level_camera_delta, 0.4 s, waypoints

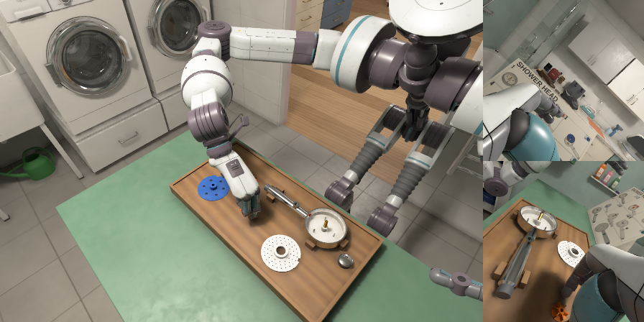R -20 650 464, 1 100 -1, 50 -1 -87, 25, tips 21 27 153, 22 90 155, 8 54 93. L 252 425 103, -94 19 27, 28 7 96, 119, tips 21 13 152, 30 -130 154, 6 -130 154. Camera 701, -3 71 70, 100 5 0

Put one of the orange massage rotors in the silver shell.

R500503501500500500491t500505500i501492499m501500500 L500500500
